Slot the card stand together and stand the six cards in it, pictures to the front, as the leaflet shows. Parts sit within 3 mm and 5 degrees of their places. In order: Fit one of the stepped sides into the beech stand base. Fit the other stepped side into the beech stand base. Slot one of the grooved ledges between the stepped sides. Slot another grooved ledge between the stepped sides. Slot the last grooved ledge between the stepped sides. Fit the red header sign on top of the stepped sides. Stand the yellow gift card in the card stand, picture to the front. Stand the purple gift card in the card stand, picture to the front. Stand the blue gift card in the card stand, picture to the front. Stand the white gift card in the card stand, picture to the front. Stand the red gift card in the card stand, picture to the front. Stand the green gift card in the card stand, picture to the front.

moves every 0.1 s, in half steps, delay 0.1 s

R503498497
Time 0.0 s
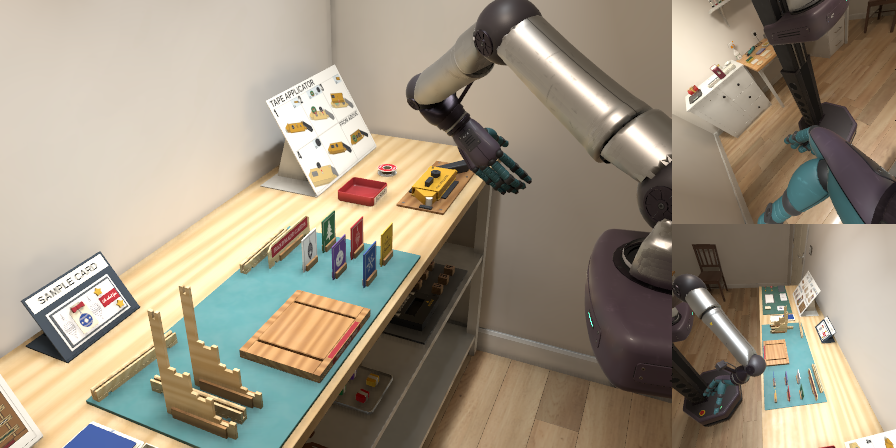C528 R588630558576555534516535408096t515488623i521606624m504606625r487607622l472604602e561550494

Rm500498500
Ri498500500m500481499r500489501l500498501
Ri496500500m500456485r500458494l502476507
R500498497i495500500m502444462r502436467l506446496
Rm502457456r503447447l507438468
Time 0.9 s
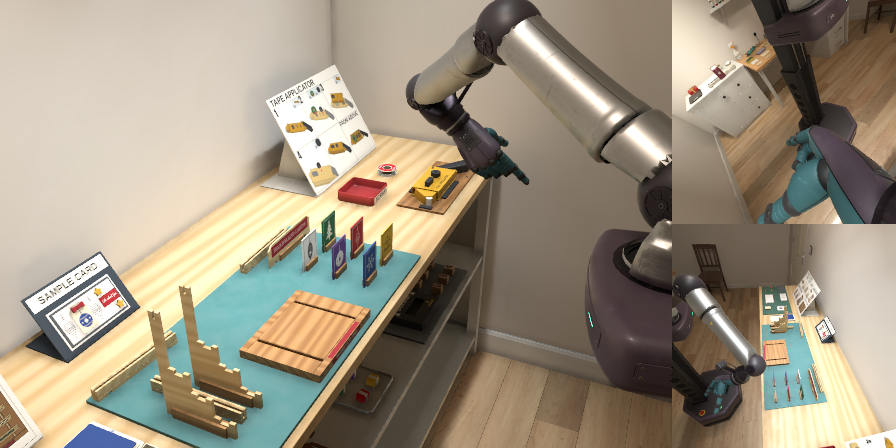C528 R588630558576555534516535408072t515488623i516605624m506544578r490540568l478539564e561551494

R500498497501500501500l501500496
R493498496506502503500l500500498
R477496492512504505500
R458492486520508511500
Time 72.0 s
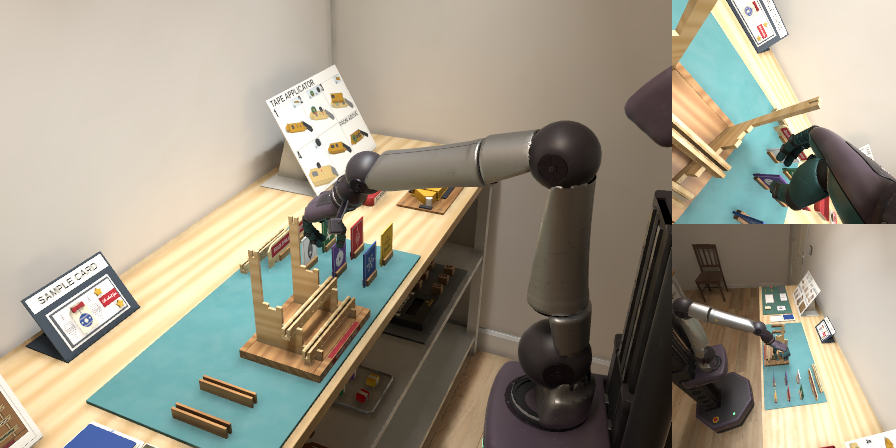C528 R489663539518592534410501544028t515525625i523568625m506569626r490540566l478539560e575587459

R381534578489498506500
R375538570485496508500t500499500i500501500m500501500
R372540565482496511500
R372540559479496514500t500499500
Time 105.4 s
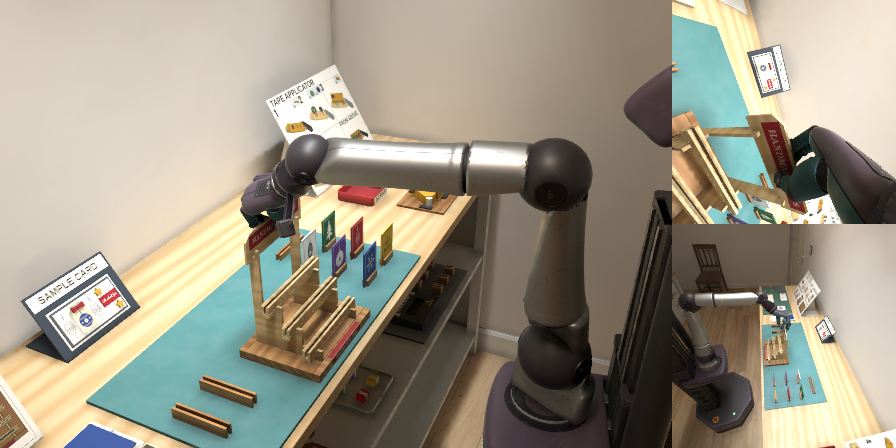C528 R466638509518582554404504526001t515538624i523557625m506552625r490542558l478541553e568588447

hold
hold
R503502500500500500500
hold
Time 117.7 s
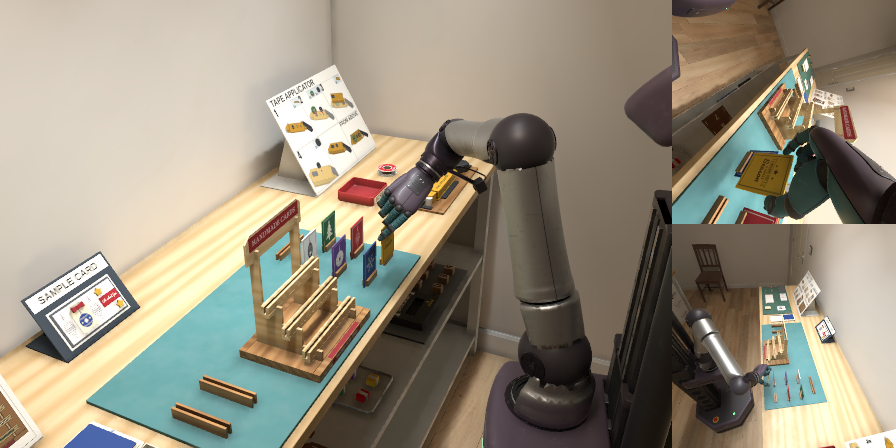C528 R522663549452584526453501412042t515507625i515584626m506544568r490541561l478540555e567591482

R423456383
R422456384
R422456384
R422456387
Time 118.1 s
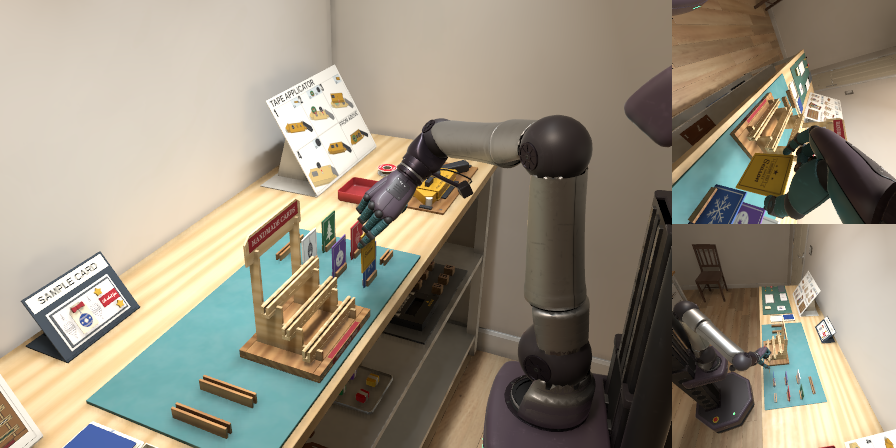C528 R510656531452584526453501412042t515507625i515584626m506544568r490541561l478540555e575587466

R419456387
R415456392
R408458396
R399458406
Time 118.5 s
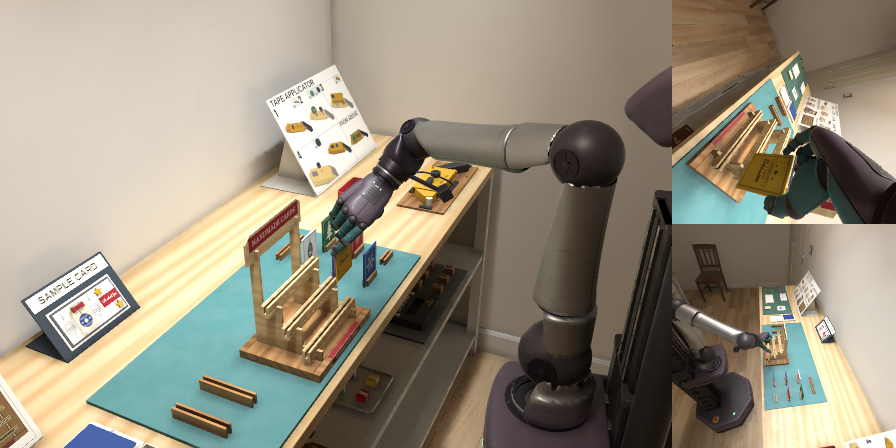C528 R497650513452584526453501412042t515507625i515584626m506544568r490541561l478540555e583586458

R392458414t499504500
R389462422
R394470432
R412488454
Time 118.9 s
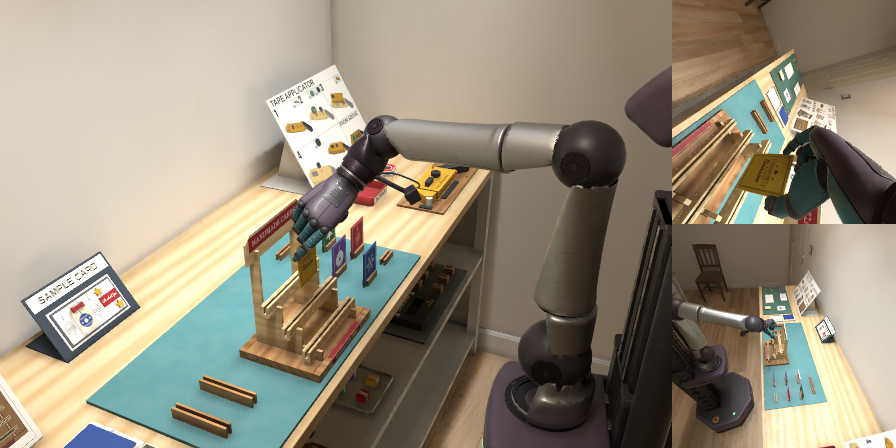C528 R480643499453584526453501412041t514507625i515584626m506544568r490541561l478540555e583586458

R434508474
R461516492
R480514498
hold
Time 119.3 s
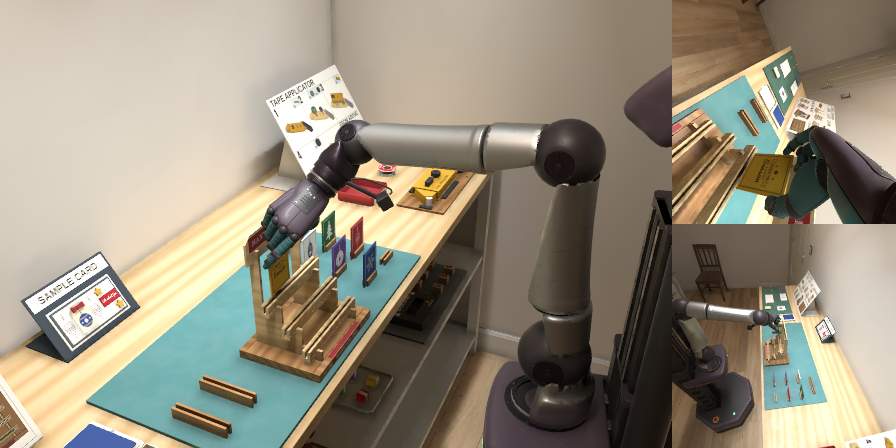C528 R469644495452584526453501412041t514507625i515584626m506544568r490541561l478540555e577587460

hold
R501500501
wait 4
R503498503
hold
hold
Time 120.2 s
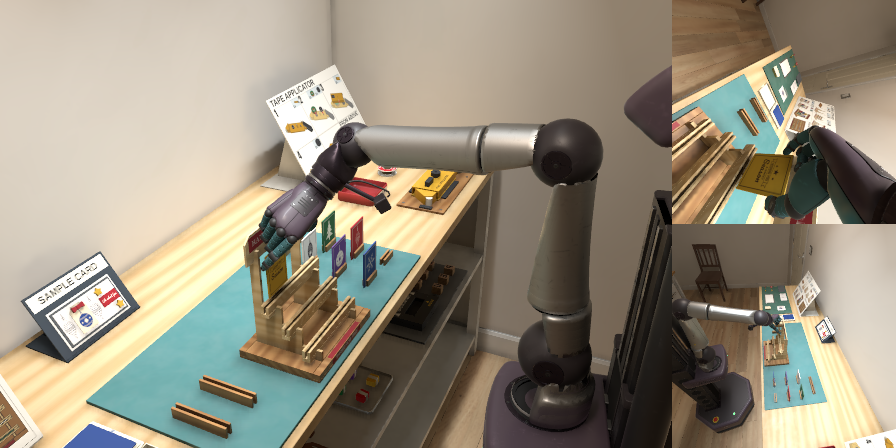C528 R468645495452584526453500412041t514507625i515584626m506544568r490541561l478540555e576587461

hold
hold
R503502500
R504506501500502500500
R504510501
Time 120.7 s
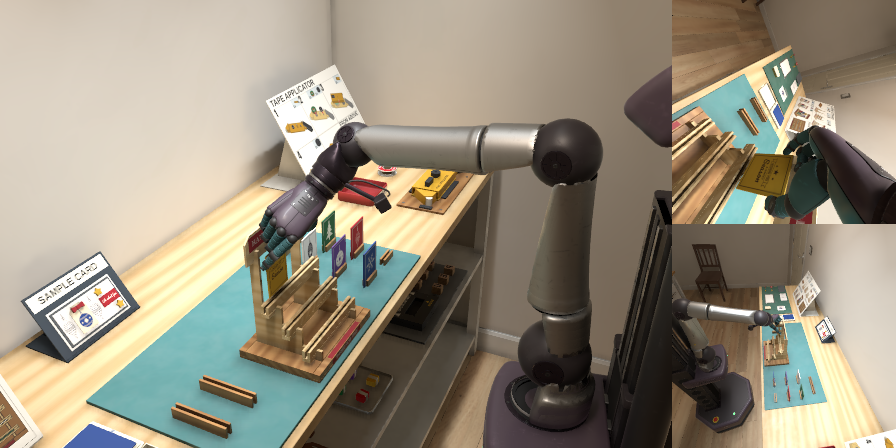C528 R468645495452584526453500412041t514507625i515584626m506544568r490541561l478540555e576587461

R504512501
R503514500
R501514501
R501514501
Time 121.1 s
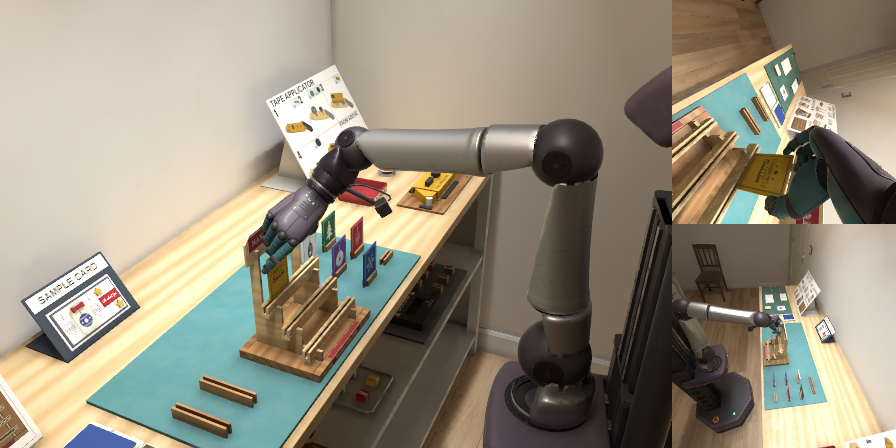C528 R469647495452584526452500412041t514507625i515584626m506544568r490541561l478540555e576587461

R501514501
R503514500t501504500
R503514500
R503512500
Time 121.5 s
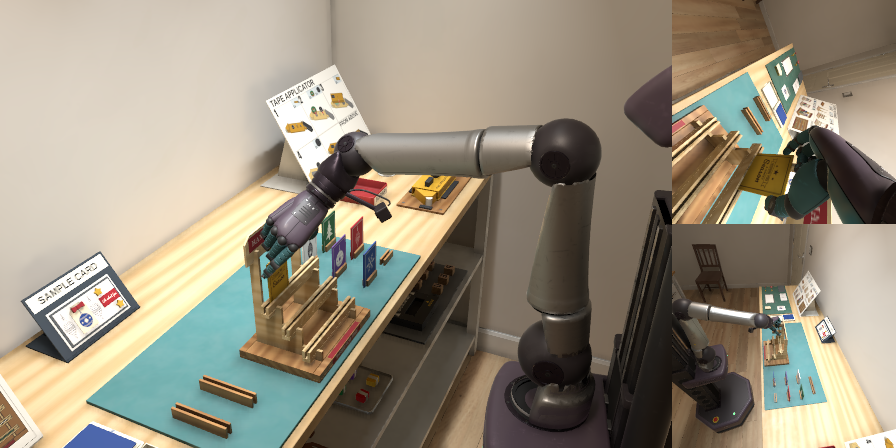C528 R468649495452584526452500412041t514507625i515584626m506544568r490541561l478540555e576587461

R503510500
R503508500
hold
hold
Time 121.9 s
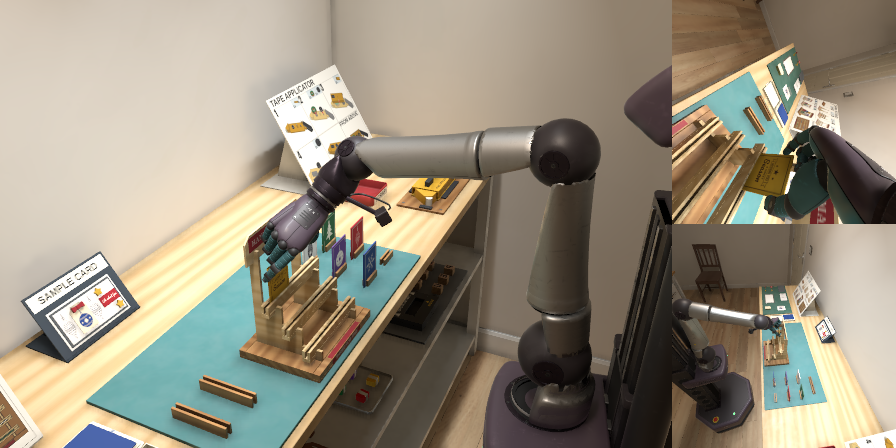C528 R469651495452584526452500412041t515507625i515584625m506544568r490541561l478540555e576587461

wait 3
R501500499
R500498497
hold
Rt500503500i500497500
Rt500501500i500499500
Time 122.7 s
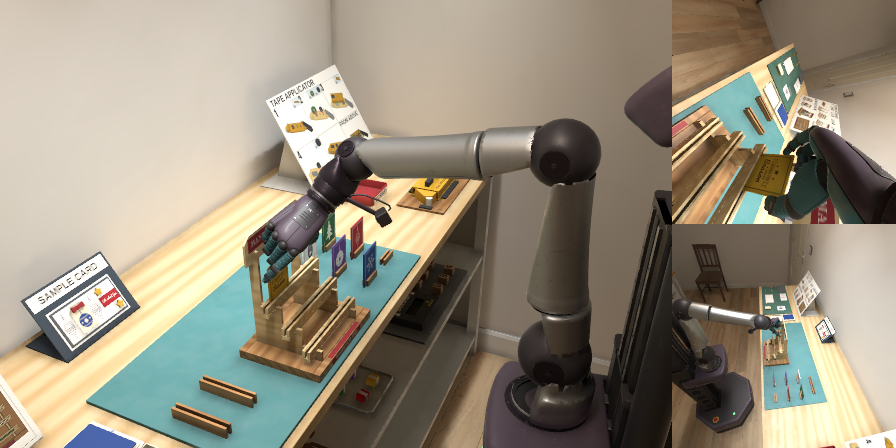C528 R469651495452584526452500412041t515507625i515584625m506544568r490541561l478540555e576587461

Rt500499500i500501500
Rt500497500i500503500
Rt500495500i500505500
Rt500493500i500508500m500500503r500500502l500500502
Rt500497500m500500504
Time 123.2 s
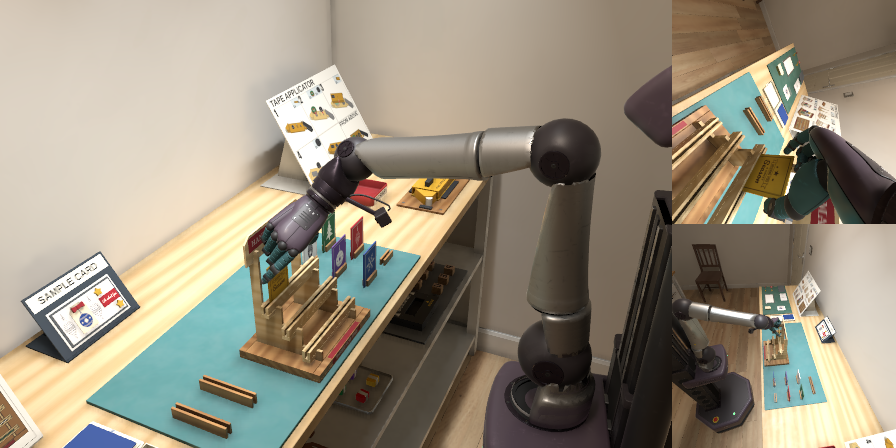C528 R468651495452584526452500412047t514503625i515588625m506544568r490541561l478540555e576587461

Rm500500505r500500503
Rl500500502
Rt501500500m500500502r500500502
Rr500500502
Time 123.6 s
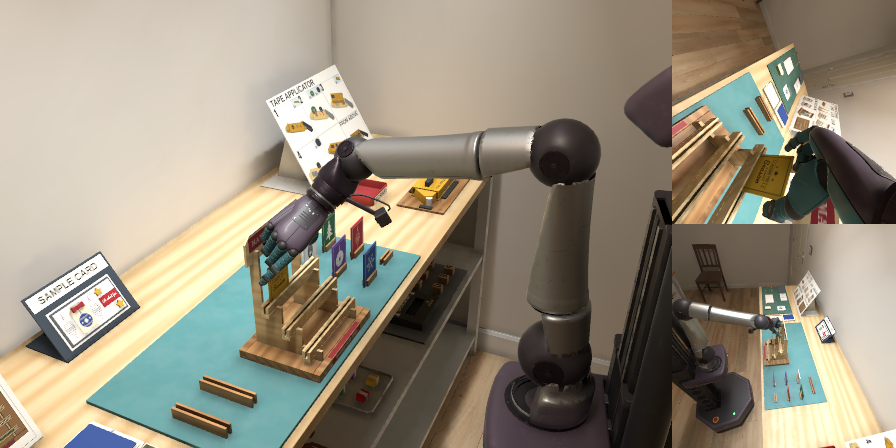C528 R468651495452584526452500412052t514501625i515593625m506544573r490541564l478540558e576587461

hold
Rl501499501
hold
hold
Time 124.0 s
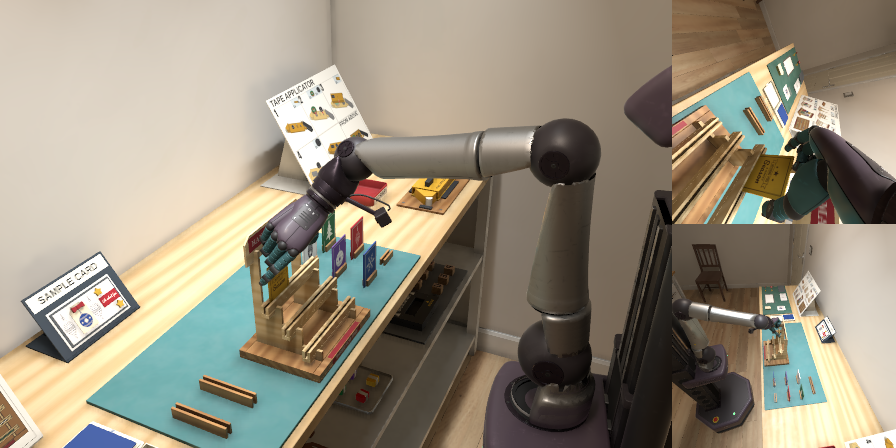C528 R468651495452584526452500412052t515501625i515593625m506543574r490541566l478540559e576587461

R514480494
R527462492
R543446501497500500500
R553446522
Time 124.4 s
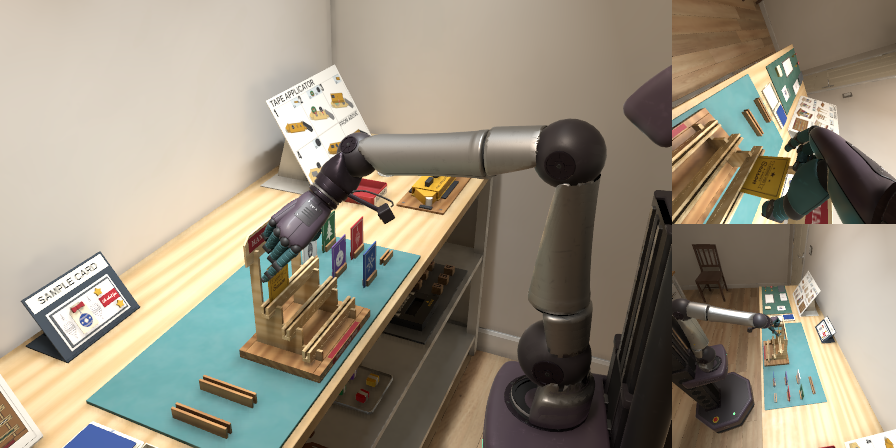C528 R470648494452584526452500412052t515501625i515593625m506543574r490541566l479539560e577587460

R558464559
R557484591500498500500
R558506614
R557520624
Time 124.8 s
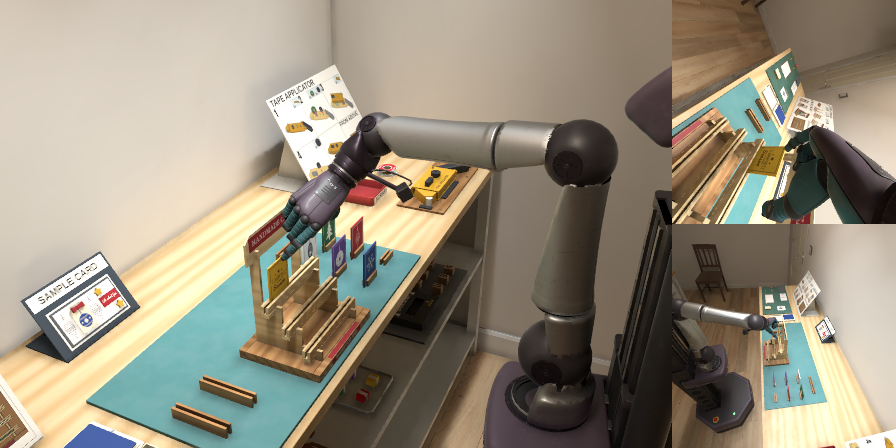C528 R479642503452584525453500412052t515501625i515593625m506543574r490541566l479539560e581586459

R557532624
R556540622
R554548621
R554554618
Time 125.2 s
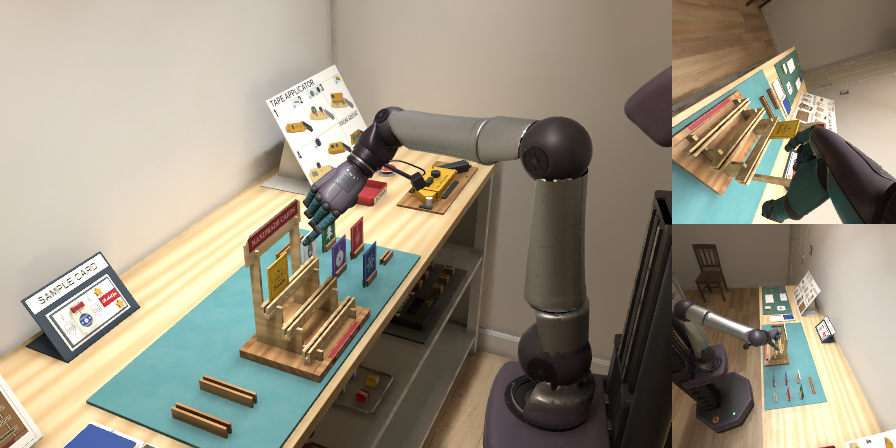C528 R488647523452584525453500412052t515501625i515593625m506543574r490541566l479539560e574587465

R553562614
R551566610
R548570604
R545568596e456530574
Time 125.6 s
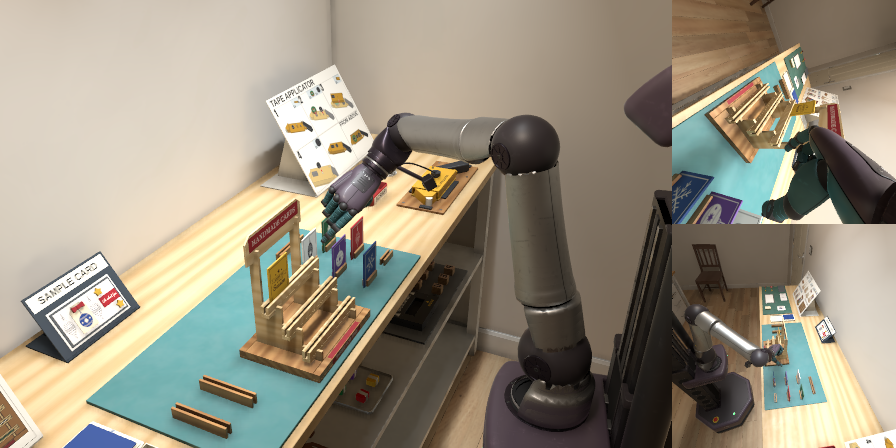C528 R496657541452584525453500412052t515501625i515593625m506543574r490541566l479539560e566590475

R537558578
R529546560
R520528537
R512516519
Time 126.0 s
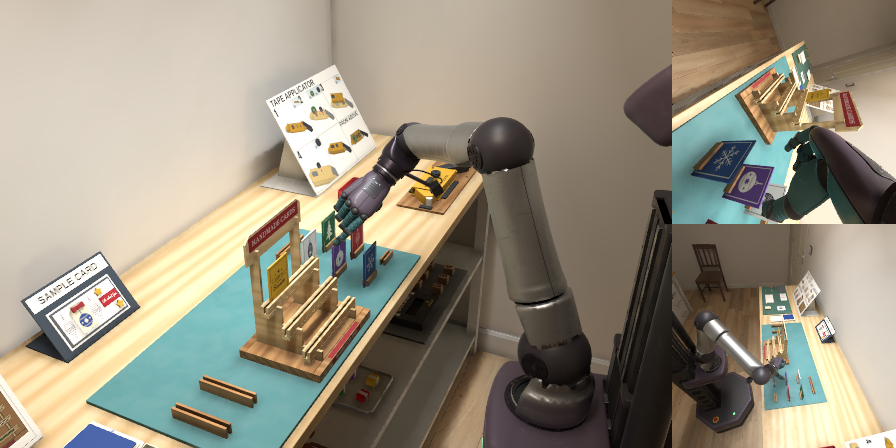C528 R501666553452584525453499412052t515501625i515593625m506543574r490541566l479539560e560594486

hold
hold
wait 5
R500498497
hold
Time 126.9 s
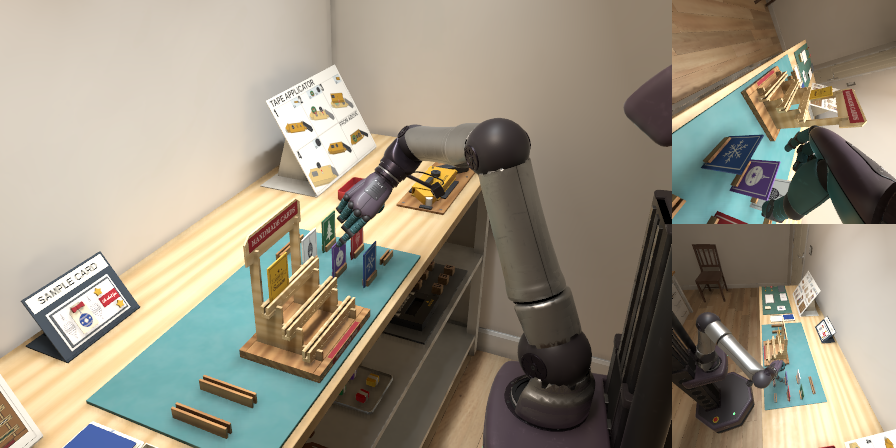C528 R502668555452584525453500412052t515501625i515593625m506543574r490541566l479539560e560595488

hold
R493512502501500501500
R485526508
R478540512
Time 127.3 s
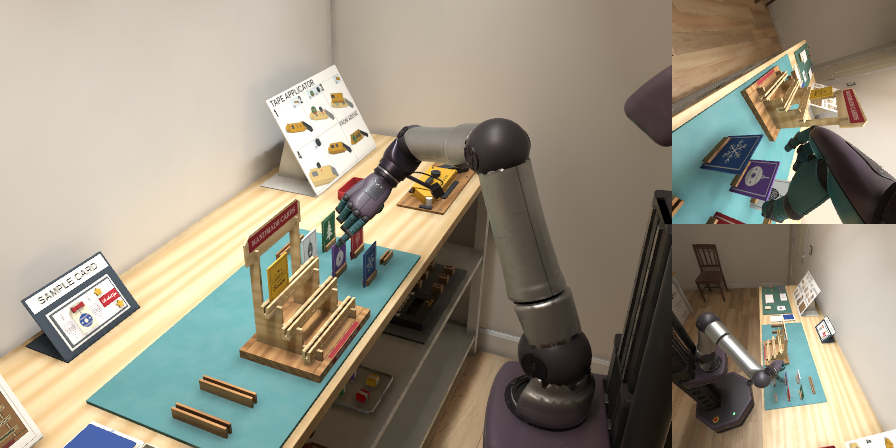C528 R502669555452584525453500412052t515501625i515593625m506543574r490541566l479539560e559595488

R475544515501498501500
R478538512
R483530509
R490518505
